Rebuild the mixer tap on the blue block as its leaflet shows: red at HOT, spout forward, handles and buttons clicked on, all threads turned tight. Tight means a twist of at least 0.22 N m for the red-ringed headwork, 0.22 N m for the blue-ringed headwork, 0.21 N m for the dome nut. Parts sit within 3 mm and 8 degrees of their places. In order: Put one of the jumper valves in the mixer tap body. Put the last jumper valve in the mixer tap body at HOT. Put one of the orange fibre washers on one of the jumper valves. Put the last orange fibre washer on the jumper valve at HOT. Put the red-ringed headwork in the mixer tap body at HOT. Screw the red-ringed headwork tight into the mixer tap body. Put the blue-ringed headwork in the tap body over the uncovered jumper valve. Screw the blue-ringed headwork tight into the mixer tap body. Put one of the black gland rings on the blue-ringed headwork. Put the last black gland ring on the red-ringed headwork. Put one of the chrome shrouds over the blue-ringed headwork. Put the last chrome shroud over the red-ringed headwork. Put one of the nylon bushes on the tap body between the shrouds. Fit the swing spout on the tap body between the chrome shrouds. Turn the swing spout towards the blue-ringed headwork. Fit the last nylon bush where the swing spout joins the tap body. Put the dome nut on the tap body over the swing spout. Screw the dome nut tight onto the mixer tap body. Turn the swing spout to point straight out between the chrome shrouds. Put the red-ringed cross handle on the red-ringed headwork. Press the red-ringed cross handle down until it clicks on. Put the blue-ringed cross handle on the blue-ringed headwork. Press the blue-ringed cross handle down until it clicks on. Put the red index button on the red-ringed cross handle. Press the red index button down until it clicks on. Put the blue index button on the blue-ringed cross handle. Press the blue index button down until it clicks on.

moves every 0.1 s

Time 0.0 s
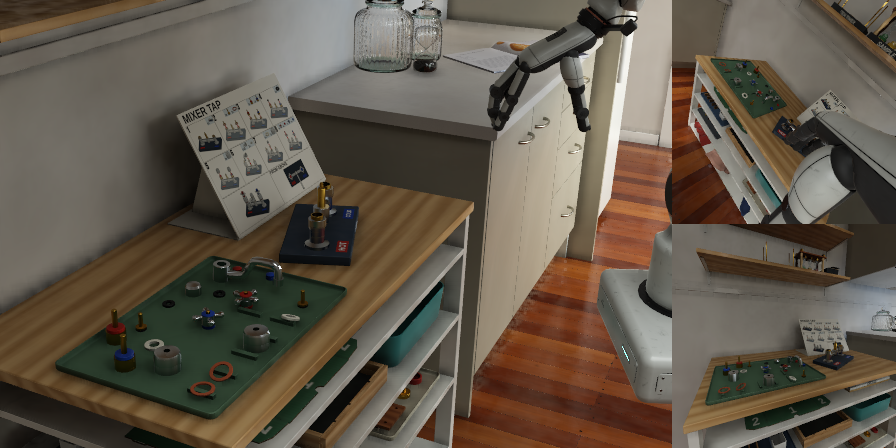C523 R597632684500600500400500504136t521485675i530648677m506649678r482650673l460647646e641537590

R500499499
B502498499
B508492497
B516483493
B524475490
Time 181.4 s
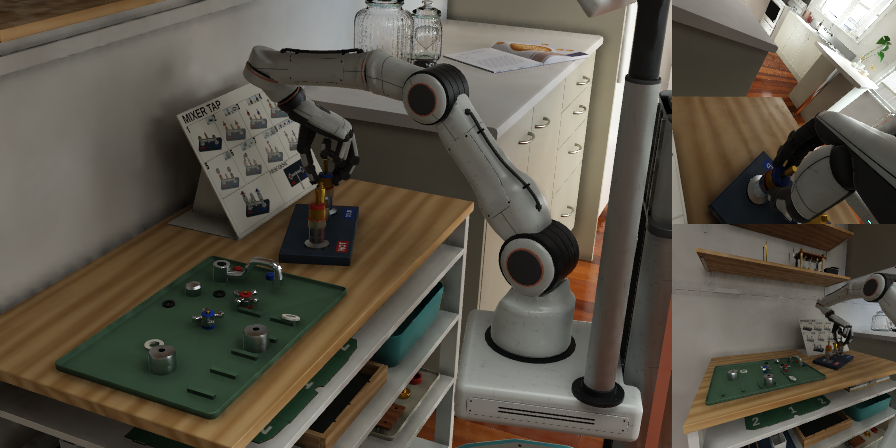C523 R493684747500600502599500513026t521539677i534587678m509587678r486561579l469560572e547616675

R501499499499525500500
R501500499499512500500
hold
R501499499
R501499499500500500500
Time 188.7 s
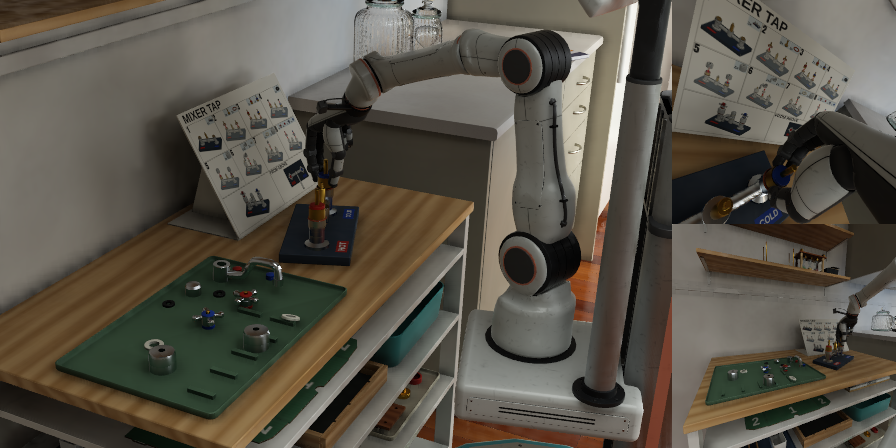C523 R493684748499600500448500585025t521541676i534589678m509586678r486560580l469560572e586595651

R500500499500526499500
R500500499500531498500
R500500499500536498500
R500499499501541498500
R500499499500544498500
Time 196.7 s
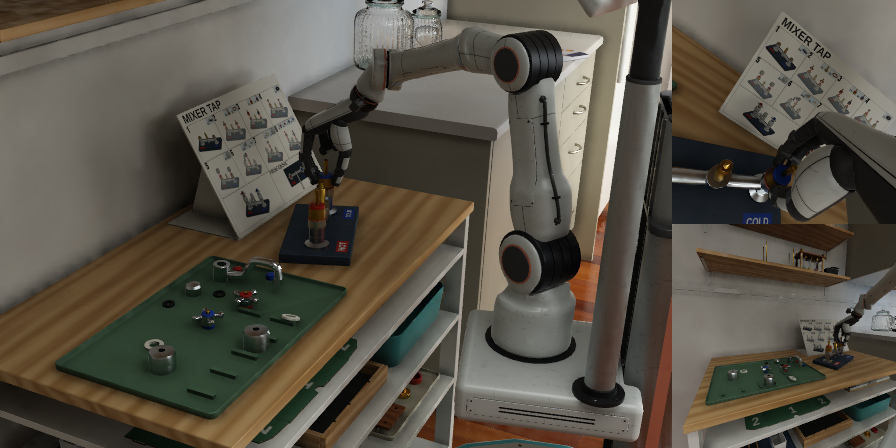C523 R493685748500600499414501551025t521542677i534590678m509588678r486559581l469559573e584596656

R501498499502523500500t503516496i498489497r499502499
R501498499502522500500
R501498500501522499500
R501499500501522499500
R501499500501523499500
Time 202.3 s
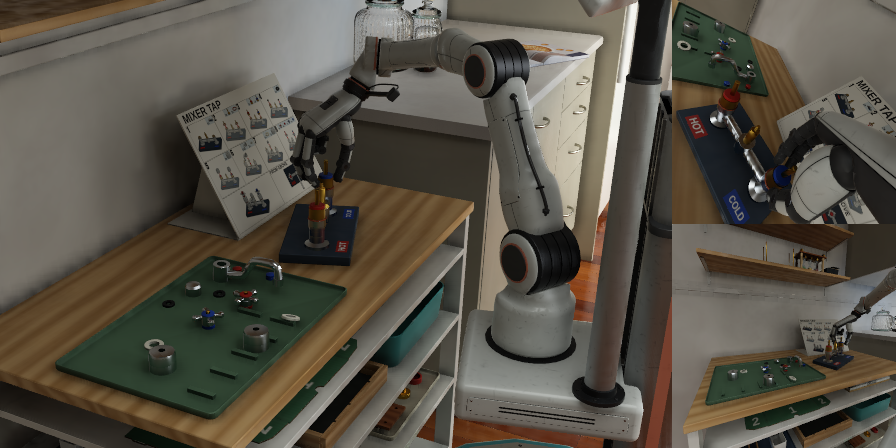C523 R493685748501600501411501454037t521537677i534596678m509595678r486557593l469556585e574604677

R500500500498458500500
R500500499498461500500
R500499499498465499500
R499500498498471499500
R499500498499483499500
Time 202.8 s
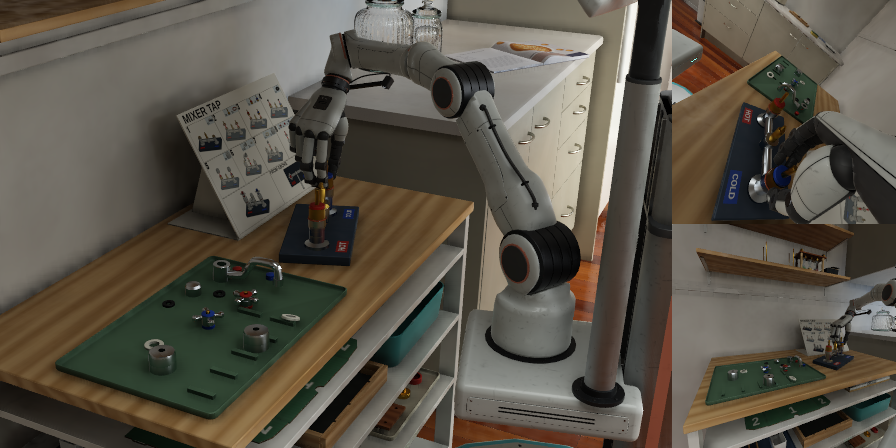C523 R493685747500600501457501410037t521537677i534596678m509595678r486557593l469556585e561619693

R500500499499494499500
hold
hold
Rt500503500i499496500m500497500
Rt500505500i499493500m500494500
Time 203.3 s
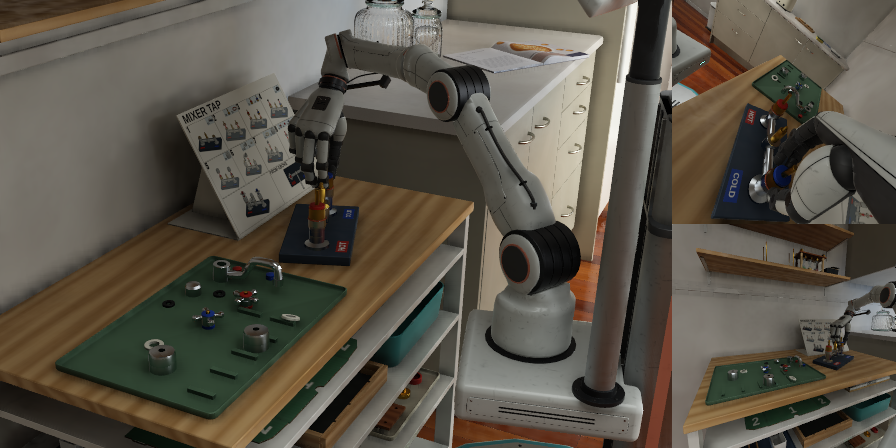C523 R493685747501600500459501409034t521538677i534594678m509594678r486557593l469556585e560621694

Rt500505500
R501499499500501500500t500499500i500493500m500494500
R500499499500503500500i500498500m500494500
R500499499500507500500t501509498i500495498m500497498
R501499500501516500500t502524494i499490497m499492496r500500497l501500497
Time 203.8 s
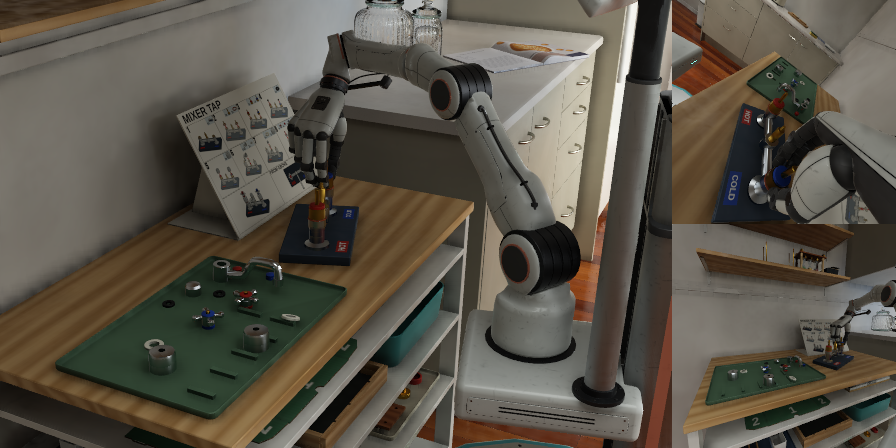C523 R493685747502600500451501413028t521539677i534588678m509588678r486557593l469556584e560620694

R502499500501526500500t503536488i498485494m499487493r500500496l501501496
R501498499501534501500t504537487i497483494m499484493r500500496
R501498499501538501500t505537487i497482494m499483493r500500496l501501496
R501498499501541501500r500500496
R501498499502544501500r500501496l501501497
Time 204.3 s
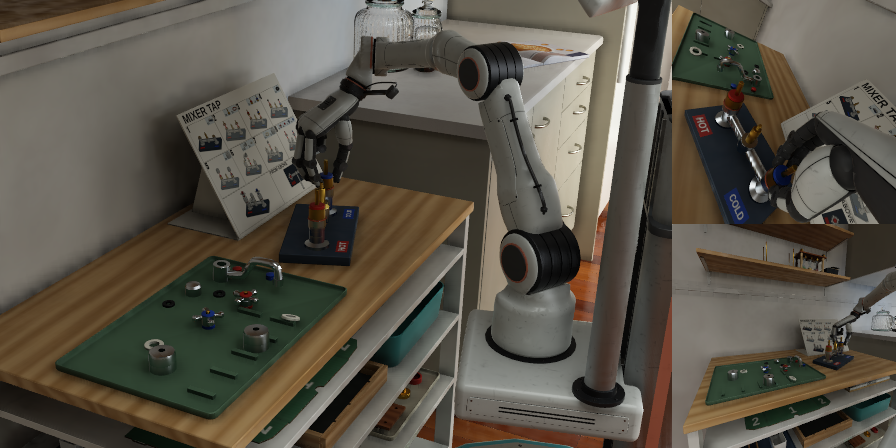C523 R493685748502600498407501463025t521541677i535588678m508587678r486557587l470557578e572606681

R501498499502544501500m500484493r500501496l500501497
R501498499502542501500
R501498499502537501500r500501496l500501497
R501498499503534500500
R500499499502531500500r499501497l500501497
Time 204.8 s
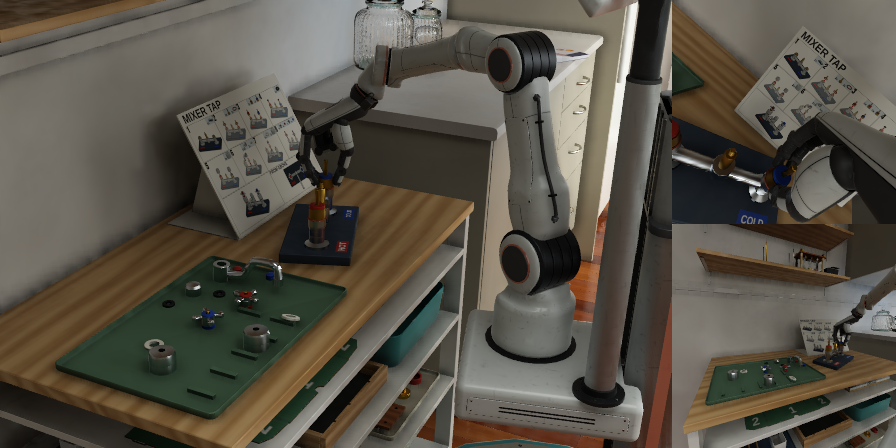C523 R493685748501600499406501534025t521541677i535588678m509587678r486559581l469559574e582597661

R501499499502528500500
R501499499502525499500r499502498
R500499499502524499500
R500499500501523499500
R501499500501521499500
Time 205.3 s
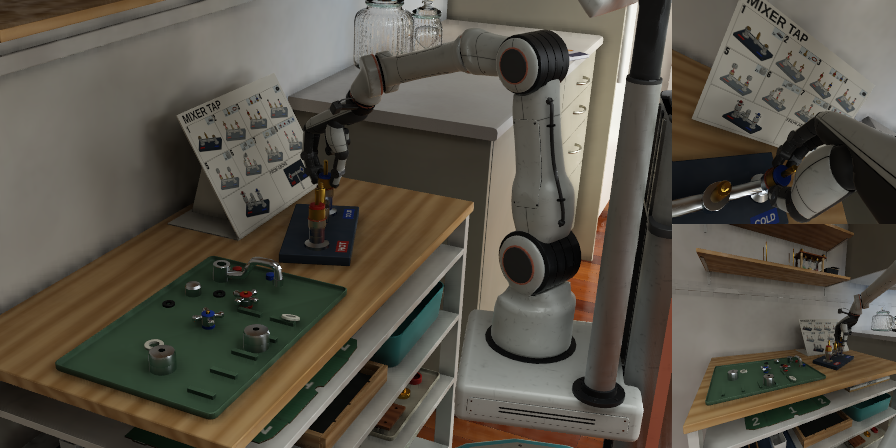C523 R493685748500600499431500572025t521541677i535588678m509587678r485560579l469559572e585595653

R501499499501522499500
R500499499501523499500
R500499500501524499500
R501499500501526499500
R501499500500531499500
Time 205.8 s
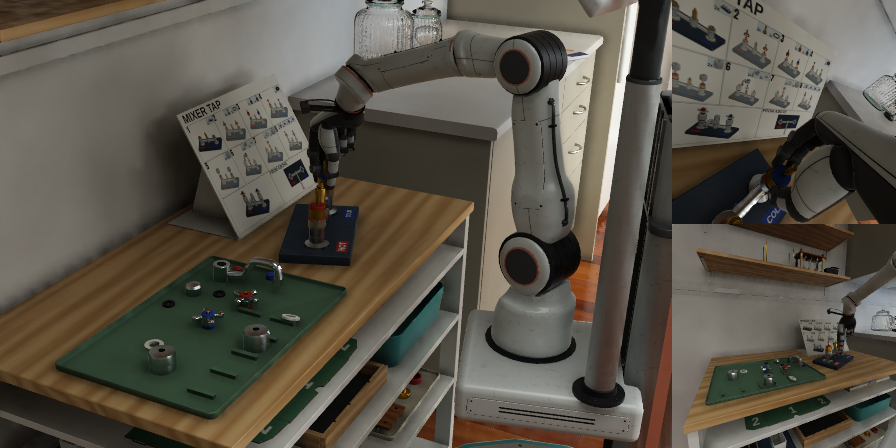C523 R493685748498600500471500596025t521541677i535588678m509587678r485560579l469559572e584595651

R501499500500536498500
R501499500501540498500t506537487i496482494
R501498500501545498500
R501498500500547498500
R501499500499546498500
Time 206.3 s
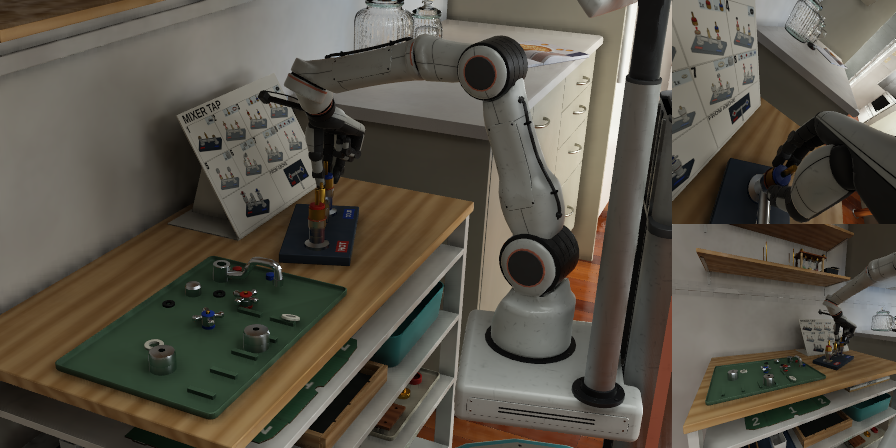C523 R493685747499600501549500587025t522541677i534588678m509587678r485560579l469559572e569599658

R501498500499545499500
R501498500499544499500
R501498500499543498500
R501498500499540499500
R501499500499537499500
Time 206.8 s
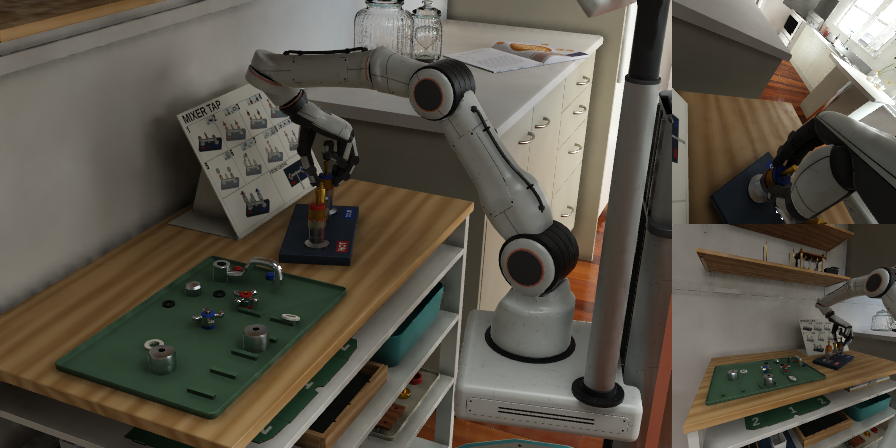C523 R493685747500600502597500526025t522541677i534588678m509587678r485560579l469559572e549613673

R501498500499533499500
R501498500499525500500
R502499500499513501500
hold
hold
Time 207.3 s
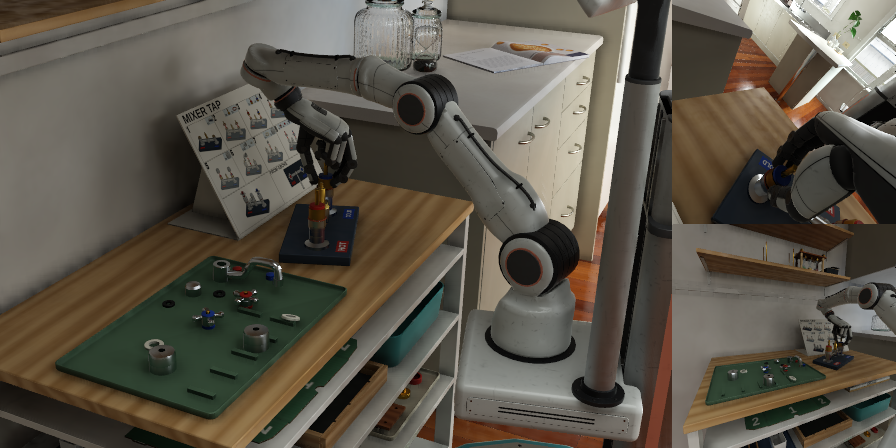C523 R493685747500600501600500496025t521541677i534587678m509587678r485560579l469559572e543623681

Rt503523493i498489496m499491496
Rt500504499i500498499m500498499
Rt500499500i500501500m500501500
Rt500499500i500502500m500502500
R501499499500498500500t500499500i500502500m500502500
R501499499500494500500t501499500i500503500m500503500
